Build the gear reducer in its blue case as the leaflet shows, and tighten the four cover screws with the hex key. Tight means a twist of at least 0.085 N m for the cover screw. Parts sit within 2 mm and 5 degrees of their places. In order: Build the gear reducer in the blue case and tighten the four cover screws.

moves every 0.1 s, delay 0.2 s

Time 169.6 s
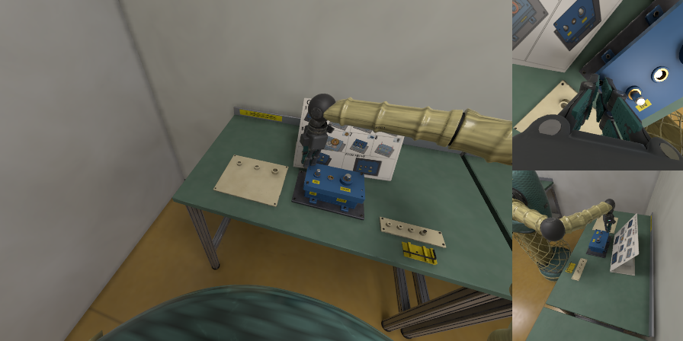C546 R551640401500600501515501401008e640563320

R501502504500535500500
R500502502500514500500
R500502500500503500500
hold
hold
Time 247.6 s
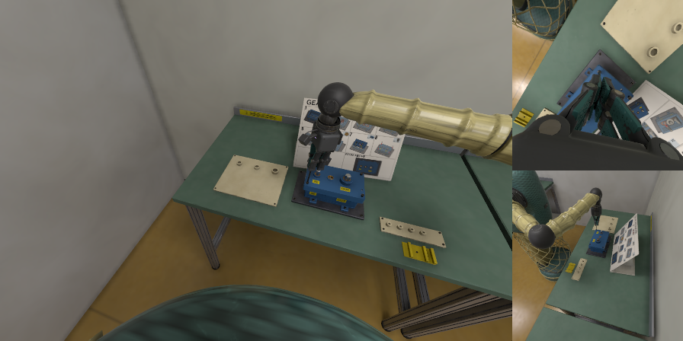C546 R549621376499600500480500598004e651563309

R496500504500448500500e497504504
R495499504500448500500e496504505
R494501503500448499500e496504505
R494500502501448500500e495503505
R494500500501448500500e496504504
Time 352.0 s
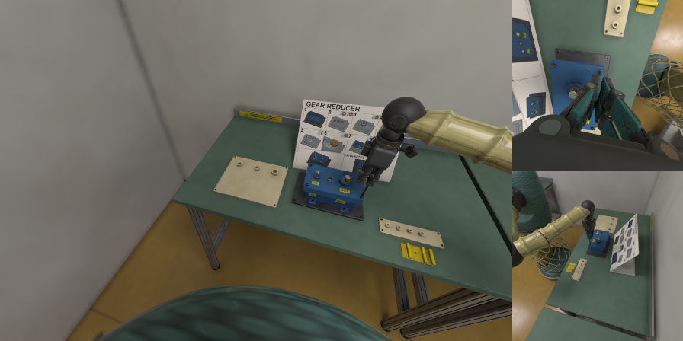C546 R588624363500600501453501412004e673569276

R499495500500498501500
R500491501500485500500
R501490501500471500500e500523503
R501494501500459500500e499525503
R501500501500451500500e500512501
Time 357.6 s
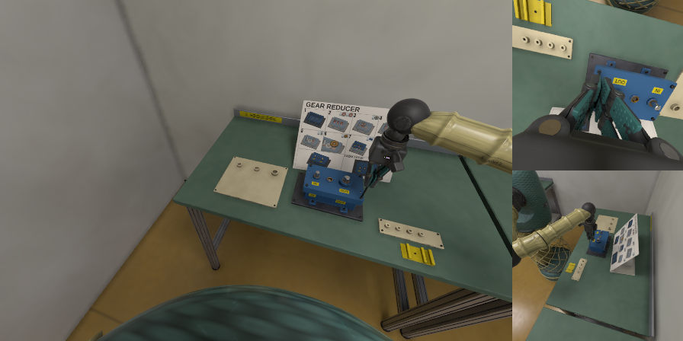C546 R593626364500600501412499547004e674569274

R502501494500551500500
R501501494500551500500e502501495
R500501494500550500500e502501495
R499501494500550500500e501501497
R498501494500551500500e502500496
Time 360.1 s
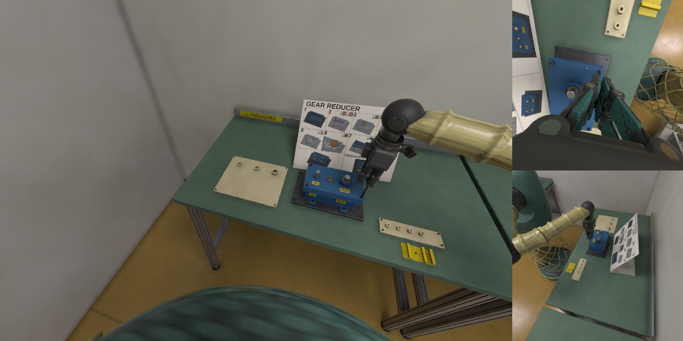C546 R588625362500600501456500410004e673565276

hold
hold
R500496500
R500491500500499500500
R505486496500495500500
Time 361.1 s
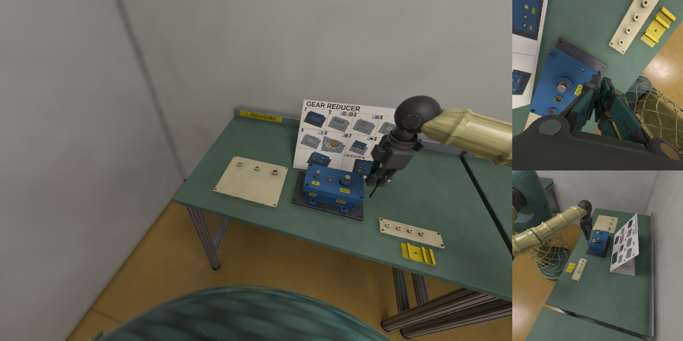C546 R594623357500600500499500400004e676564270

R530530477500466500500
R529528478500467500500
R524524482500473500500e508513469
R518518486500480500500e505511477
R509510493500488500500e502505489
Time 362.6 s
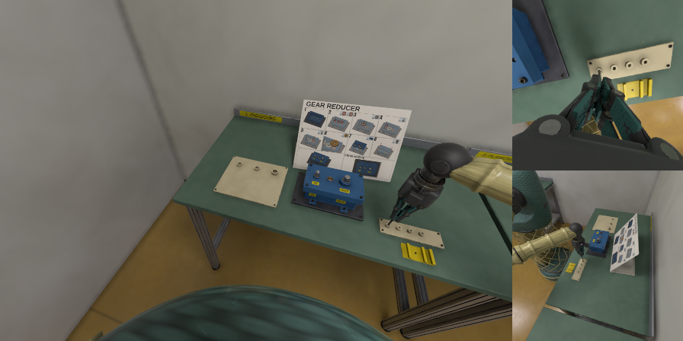C546 R614644343499600499569501428004e683574244

R499506500
R499505500
R499503500
R499501500
hold
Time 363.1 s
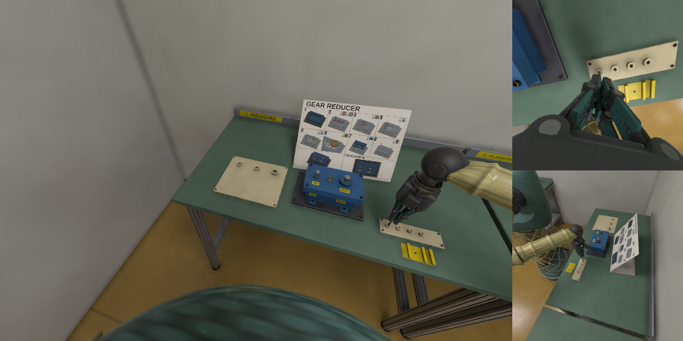C546 R614647343498600499569501427004e683575244

hold
R500500500500500500534
hold
hold
R499500500
hold
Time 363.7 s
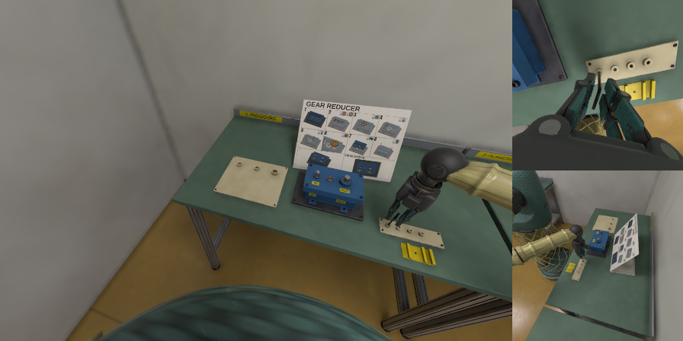C546 R614647343499600499569501427032e683575244

hold
R499496500
R499484500
R500475499501503501500
R504477497504513504500
R508485494507525508500
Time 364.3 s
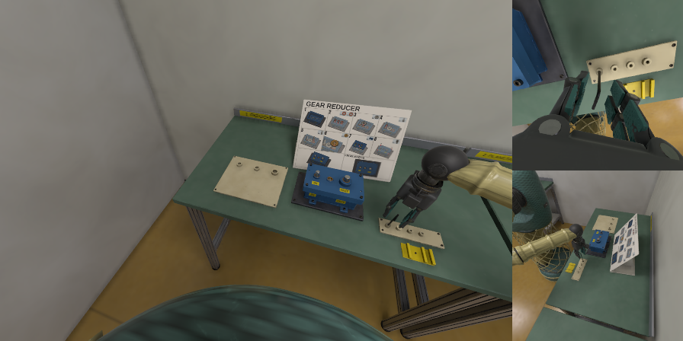C546 R614644343499600500569501427040e683574244

R511495492508533513500
R512502491508537516500
R512505491507539518500
R511505490505539520500
R512505490503538522500
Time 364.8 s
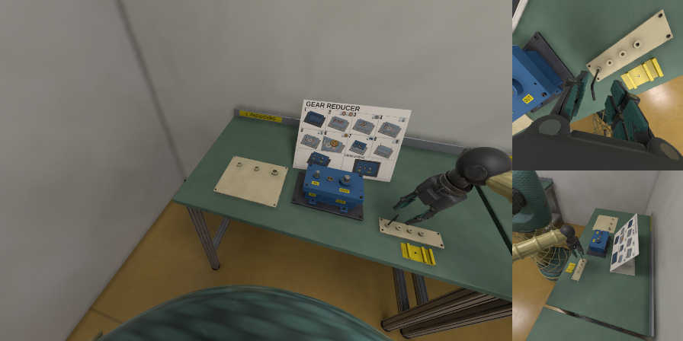C546 R618638340484598515527519405040e685574225

R512505491502537524500
R512505491501536526500
R512504491499533526500
R510503492499526522500
R507503495499518517500
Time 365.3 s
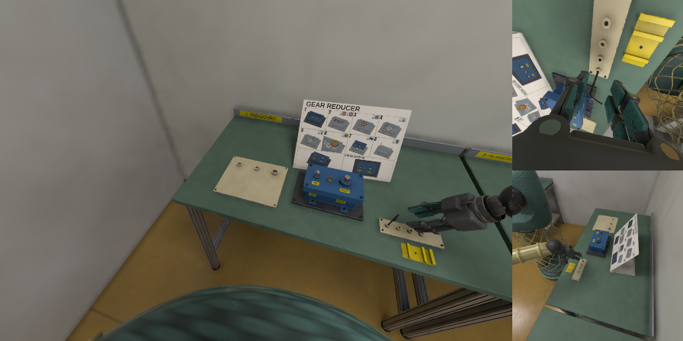C546 R625641335464585538451517414040e683576199

R503501498499509509500
hold
R499500500
hold
R498502501
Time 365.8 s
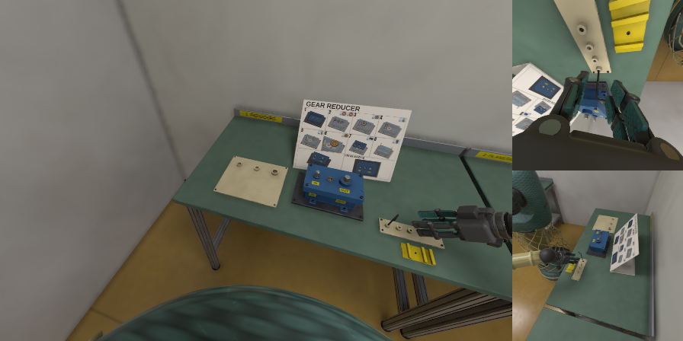C546 R628642333455576547427500432040e681577189

R496507503502501501500
R493512506503502502500
R491516508
R489518510501501501500
R489519512501501500500
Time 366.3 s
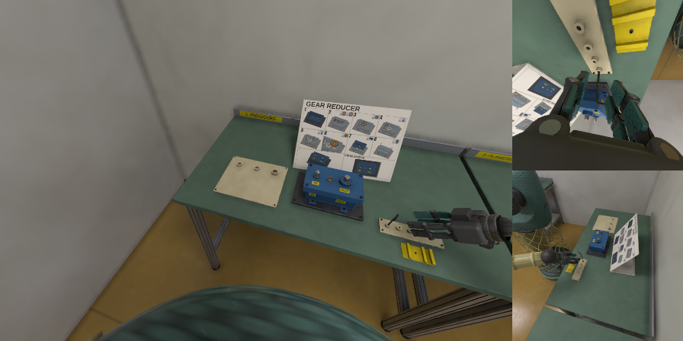C546 R626645335455574550426500433040e681577190

R490516511
R491512509
R493509506
R496505503
hold
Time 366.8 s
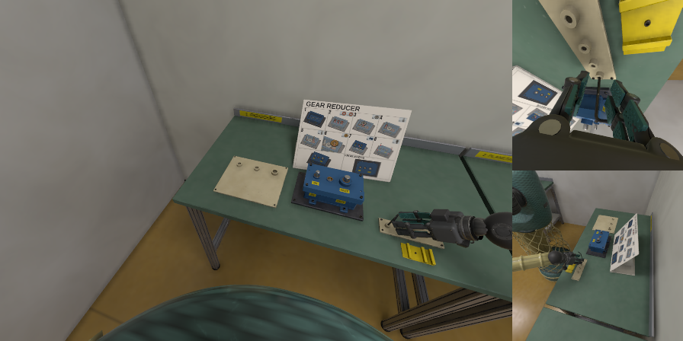C546 R621654340455573551425500434040e683578199

R500499500
hold
hold
R499499500500500500460
hold
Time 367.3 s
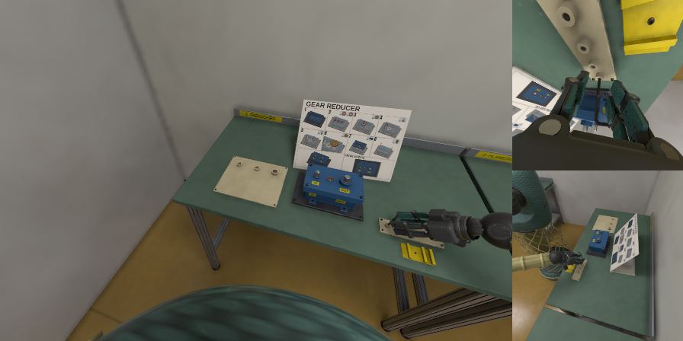C546 R621655340455573551425500434040e683578201

hold
hold
hold
hold
R500495500
R500491499500499500500
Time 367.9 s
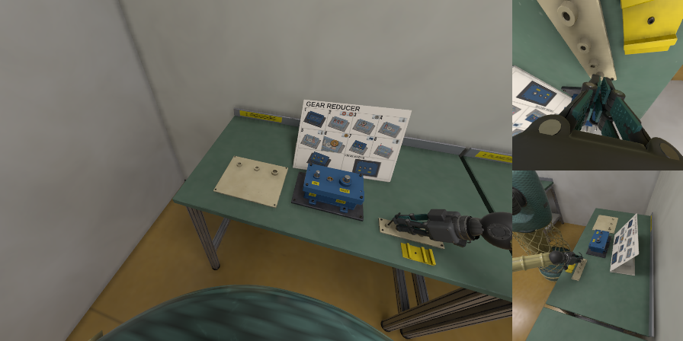C546 R621655340455573551425500434005e683578201

R501489495503495497500
R503490491506489493500
R503493491510480489500
R502498493514472486500
R502501494516468485500
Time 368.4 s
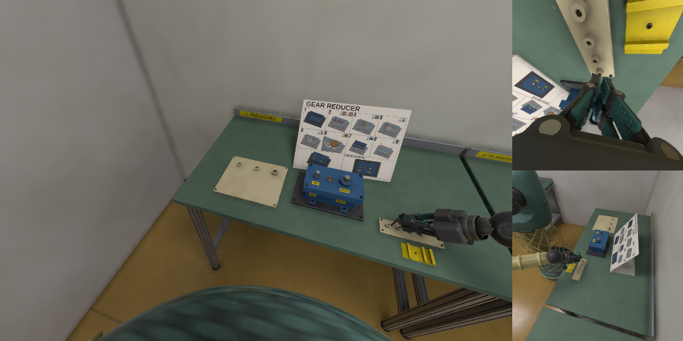C546 R622650338454573550434510426005e682578197

R502501494517468485500
R502500493518469485500
R502501493519469485500
R502501493519468485500
R502501492520468486500
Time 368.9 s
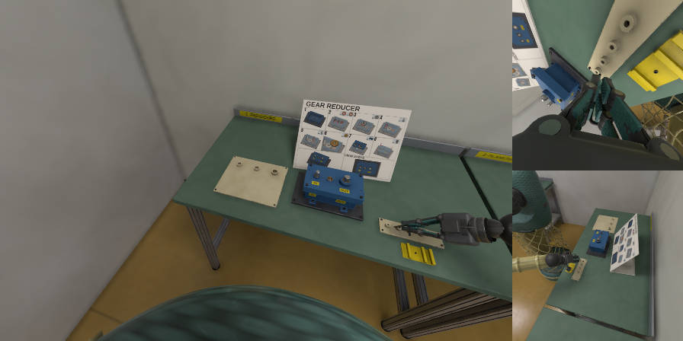C546 R623651334447572545491548413005e682578195

R503502491520469487500
R503502491520469487500
R503502491521469487500
R503502491522469488500
R503501491522469488500
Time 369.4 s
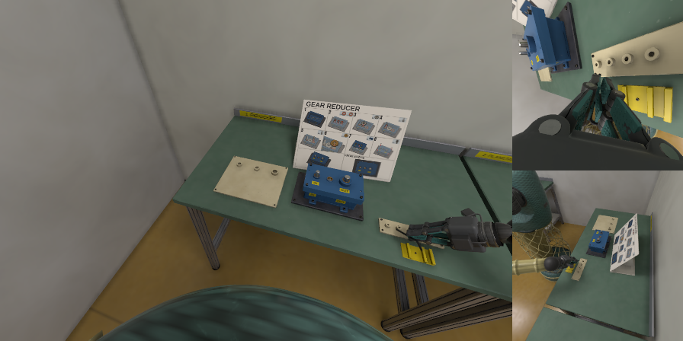C546 R625652330441571539549570448005e682578193

R503501491522469488500
R503502492523470489500
R502502492523470490500
R502501492523470490500e501498500
R503501493524470491500e501498501
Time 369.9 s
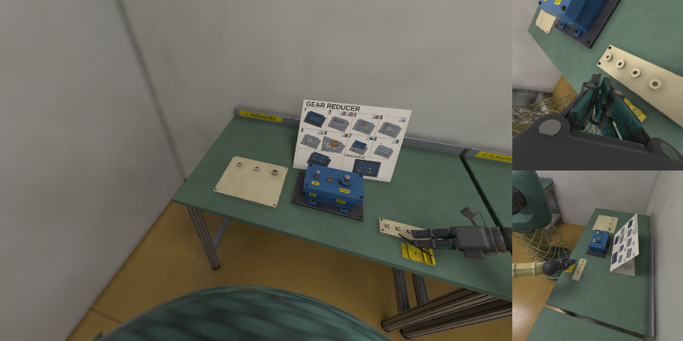C546 R627653325435568534575564515005e681579191

R502502493525470491500e501499501
R501502493525471492500
R502501494525471492500
R502501494525472492500
R502502493522475494500
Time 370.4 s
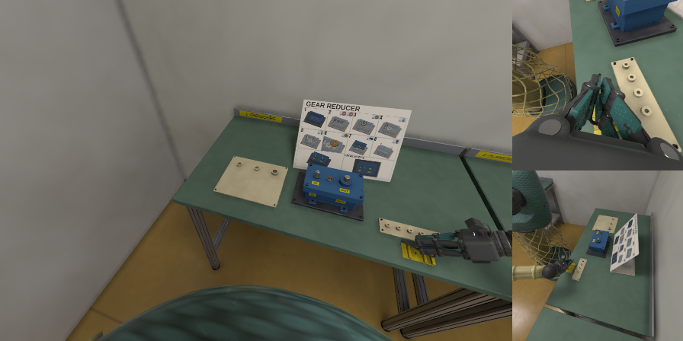C546 R628654321430566527558530576005e681578191

R502504492518481496500
R502509493510489497500
R502512495
R501512498
R500509499500500500500
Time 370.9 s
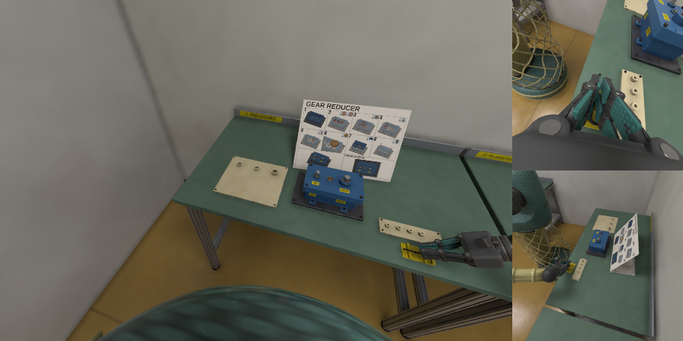C546 R630657318427564523529499596005e681579191

R499505500
hold
hold
R499500500500500500540
R499500500500500500540
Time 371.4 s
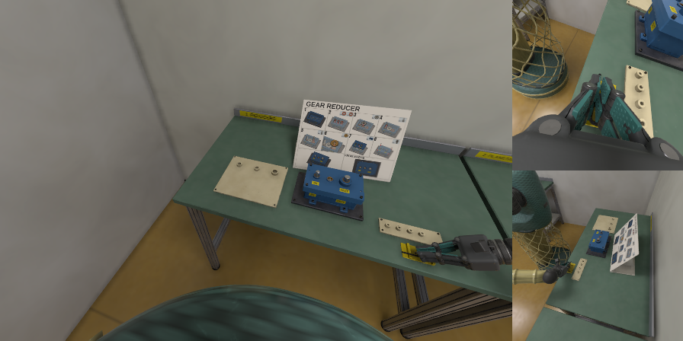C546 R630661317427564523529499596005e681579192

R499499500500500500540
R499499500500500500540
R499499500500500500540
R500500500500500500536
hold
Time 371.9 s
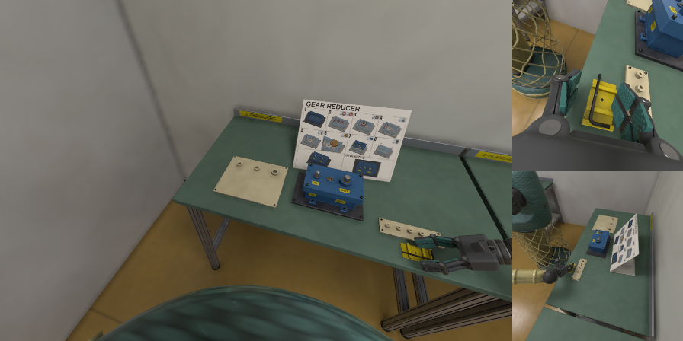C546 R630661317427564523529499596075e681579191

hold
R499495500
R499487500
R500478500
R502470499
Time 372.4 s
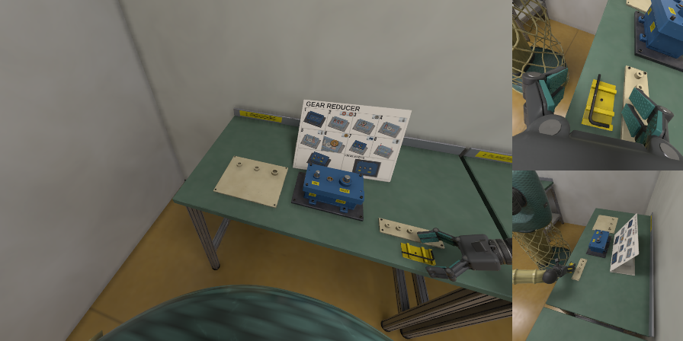C546 R630659317427564523529499596100e681579191

R505463498
R508459497e497497486
R510457496e497497488
R510456496e497498489
R509460497e498498492
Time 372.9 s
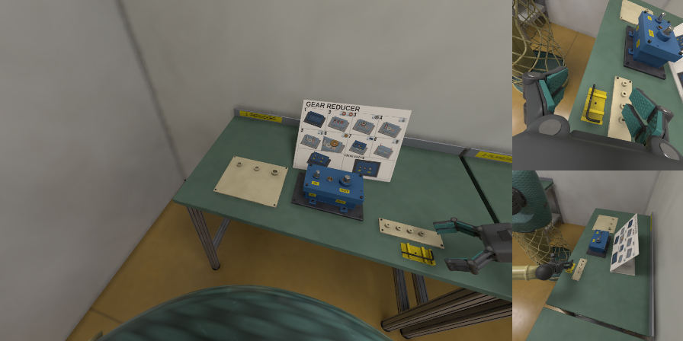C546 R633641316427564523530499596100e679579185

R507467498e498499495
R504480499
R501491500
hold
hold
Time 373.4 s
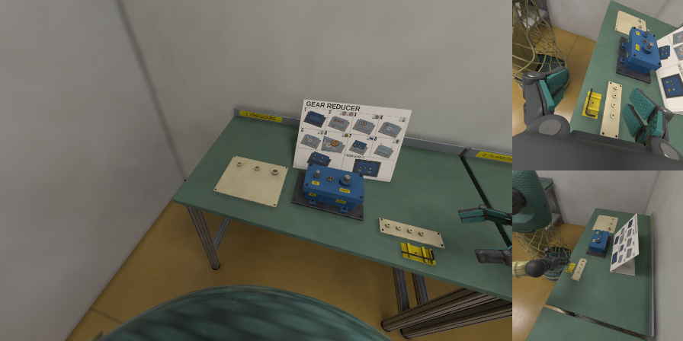C546 R638624315427564523529499596100e678577181

hold
hold
hold
hold
hold
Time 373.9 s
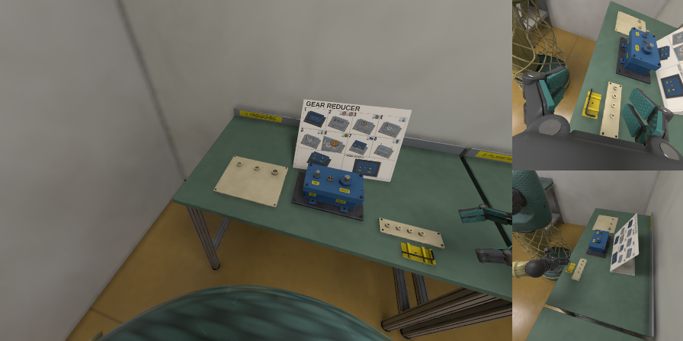C546 R638624315427564523529499596100e678577181

hold
hold
hold
hold
hold
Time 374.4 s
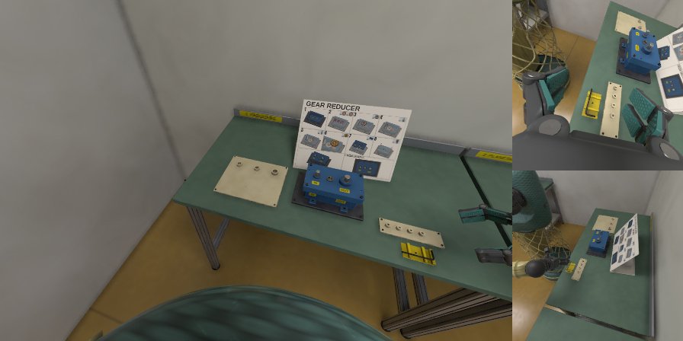C546 R638624315427564523529499596100e678577181

done
